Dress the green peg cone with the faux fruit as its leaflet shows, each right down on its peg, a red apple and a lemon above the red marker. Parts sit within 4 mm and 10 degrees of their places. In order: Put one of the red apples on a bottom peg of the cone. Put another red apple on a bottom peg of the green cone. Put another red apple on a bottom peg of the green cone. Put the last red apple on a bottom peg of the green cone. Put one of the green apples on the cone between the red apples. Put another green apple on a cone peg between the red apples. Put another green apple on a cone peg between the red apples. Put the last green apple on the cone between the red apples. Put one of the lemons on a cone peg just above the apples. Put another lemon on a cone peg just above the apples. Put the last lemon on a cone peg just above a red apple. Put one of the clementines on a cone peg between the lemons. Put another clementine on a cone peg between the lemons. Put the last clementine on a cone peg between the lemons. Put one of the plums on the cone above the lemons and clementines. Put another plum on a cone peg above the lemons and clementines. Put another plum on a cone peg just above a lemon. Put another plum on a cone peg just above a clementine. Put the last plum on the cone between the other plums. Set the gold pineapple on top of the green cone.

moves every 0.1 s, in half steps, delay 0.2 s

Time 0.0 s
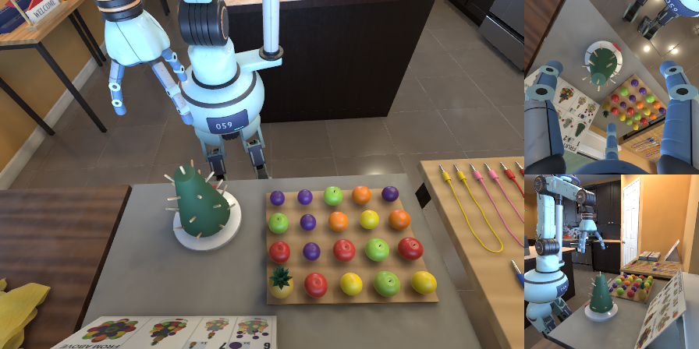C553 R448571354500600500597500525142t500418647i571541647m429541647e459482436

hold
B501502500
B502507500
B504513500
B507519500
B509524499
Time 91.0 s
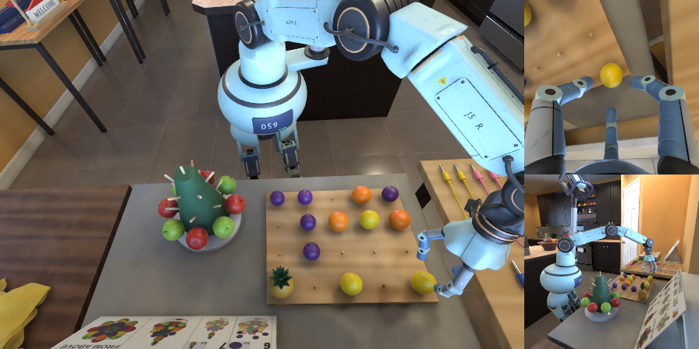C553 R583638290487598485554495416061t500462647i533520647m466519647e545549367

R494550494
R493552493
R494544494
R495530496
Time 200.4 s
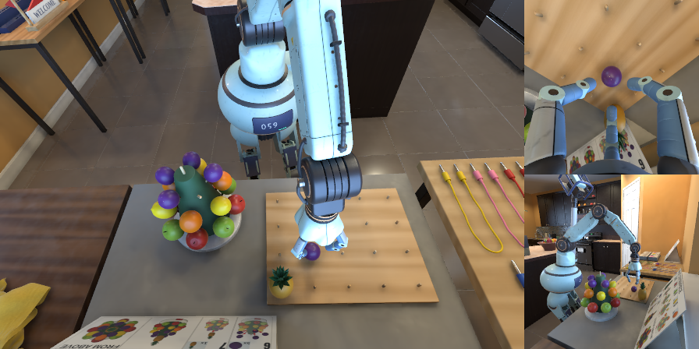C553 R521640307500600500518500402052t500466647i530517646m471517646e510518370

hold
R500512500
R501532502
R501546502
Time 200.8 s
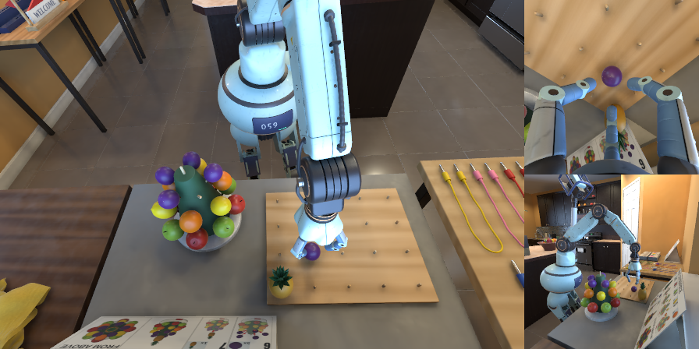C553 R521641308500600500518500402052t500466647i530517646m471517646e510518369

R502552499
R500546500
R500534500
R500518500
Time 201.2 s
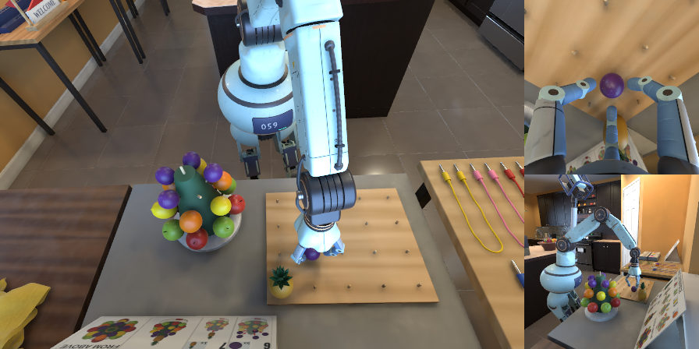C553 R521651308500600500518501402052t500466647i530517646m471517646e511524365

R501508502
hold
hold
Rt500502500i499500500m501499500
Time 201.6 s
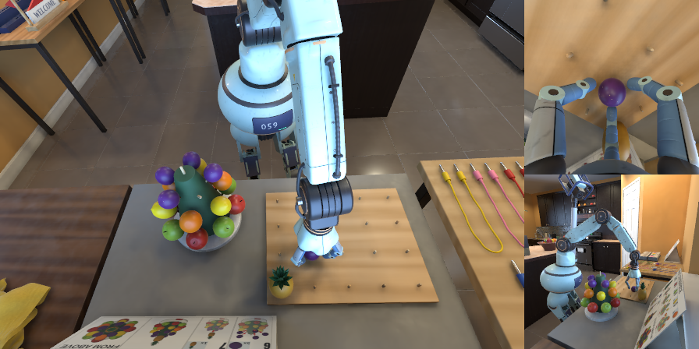C553 R521654308500600500518500402052t500466647i530517646m471517646e511526364

Rt500505500i496498500m504497500
Rt500505500
Rt500505500i496497500m504498500
Rt500505500i496497500m504498500
Ri496498500m504498500
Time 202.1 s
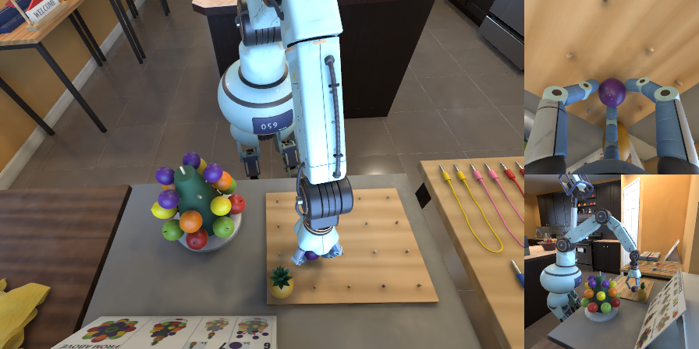C553 R521654308500600500518500402043t500471647i526515646m475515646e511526364

Rt500505498i494497498m506496498
Rt500513494i484491492m517490492
Rt500519491i477486487m524486487
R499486498t500516493i480488490m521487489
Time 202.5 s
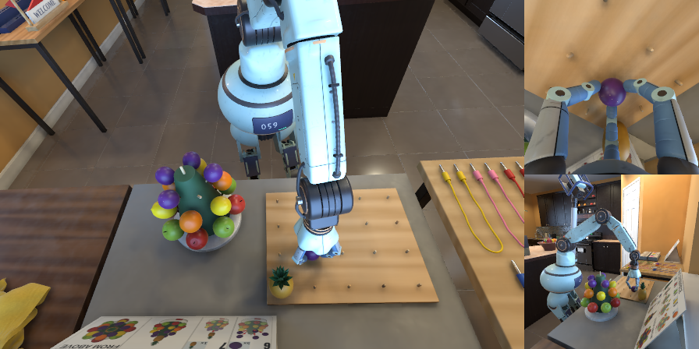C553 R521654308500600500518500402037t500475646i523513646m477514646e511526364

R499464498i481489491
R489448502503500501500
R474442507508502505500
R454436509513504511500
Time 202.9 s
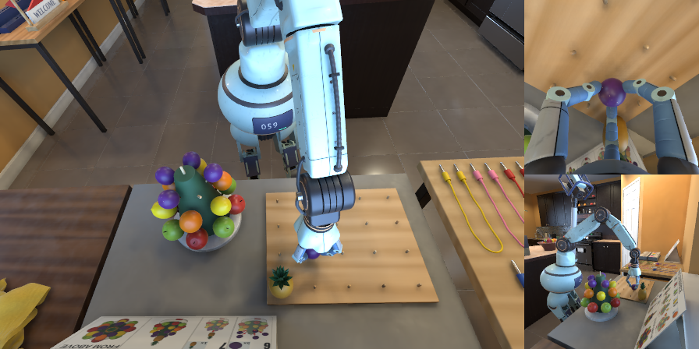C553 R520647308500600501518501402036t500475646i522513645m477513646e510522367

R437434513518506517500
R423434512520508521500
R418438512522508521500
R416438512524508523500
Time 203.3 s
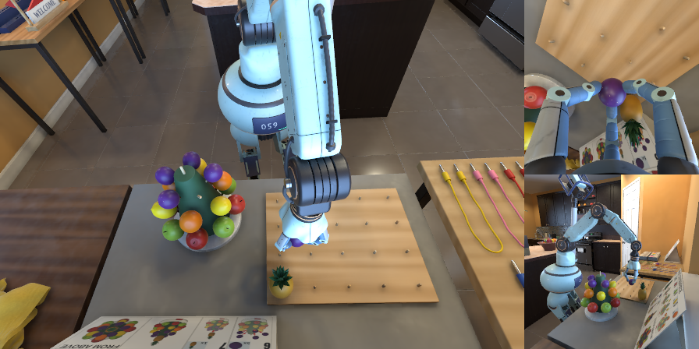C553 R507633311489599512513514402036t500475646i522513645m477513646e506516370

R415442510524508523500
R414444508525508525500
R412446509526510527500
R413450511526510527500
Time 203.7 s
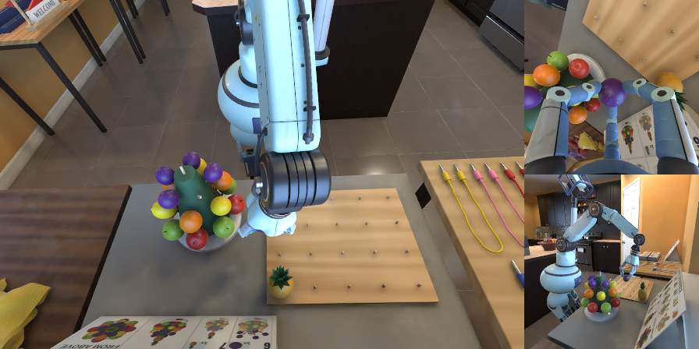C553 R488619314475592530504532405036t500475646i522513645m477513646e501516369

R416456512527510525500
R427464512525510525500
R440474513521508522500
R453488515518506517500
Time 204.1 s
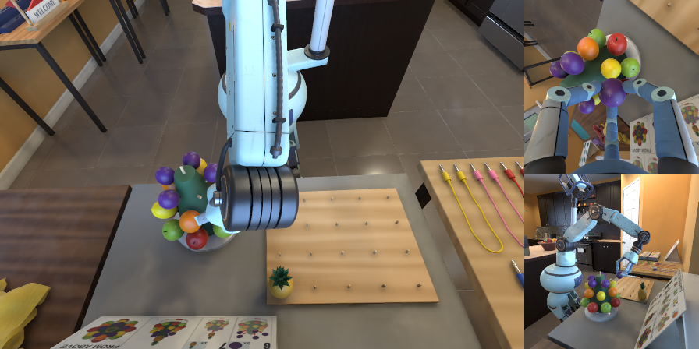C553 R470609317463579548489548413035t500475646i522513645m477513646e496522365

R468504517511504510500
R481510514506502506500
hold
hold
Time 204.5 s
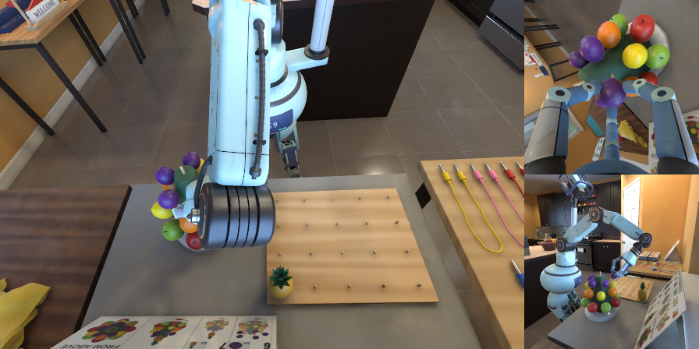C553 R462608321458571556482554418035t500475646i522513645m477513646e494525363

hold
R502502499
R502508499
R500510500
R498508504
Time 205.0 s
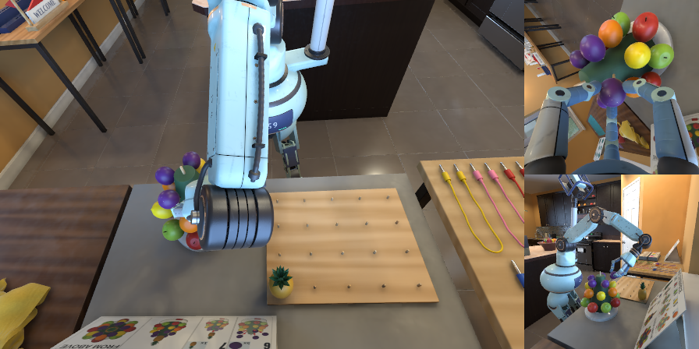C553 R462608321458571556482554418035t500475646i522513645m477513646e494525363

R497508507
R495508508
R494508506t500513495i484491493m517488491
R494508506i485491493
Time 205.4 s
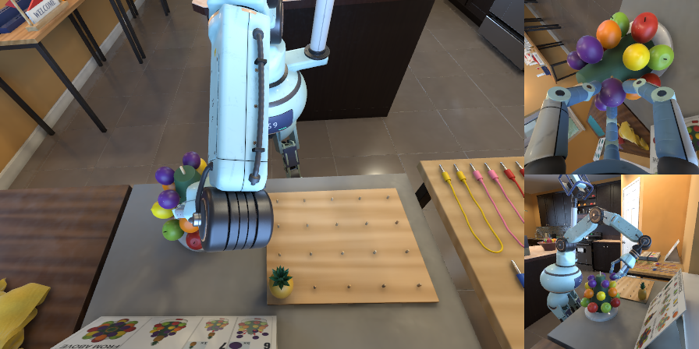C553 R461610321458571556482554418035t500475646i522513645m477513646e494525363

R494508506t500510496i488493495m514490493
R494508506
R494508506
R495508508t500511496
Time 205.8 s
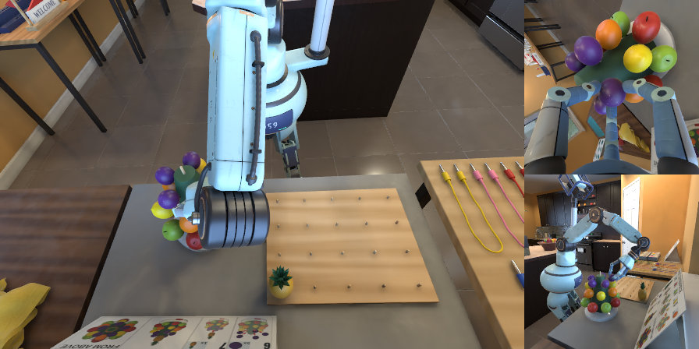C553 R460612323458571556482554418036t500474646i523513645m477513646e493525363

R495508508
R496506505
R497504502
Rt500514494i485492493m517489491
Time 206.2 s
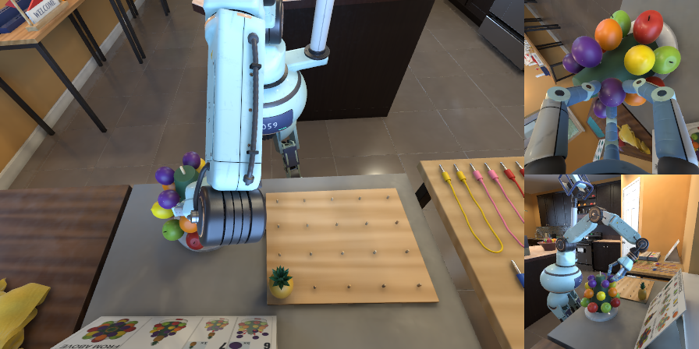C553 R459614324458571556482554418036t500474646i523513645m477513646e493525363

Rt500516493i482490492m519488490
Rt500518492i480489490m521486488
R500500500i479489490
Rm521486488
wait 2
Rt500514494i483491493m518488491
Rt500506498i493496498m507495497
Rt500499500i501500500m499500500
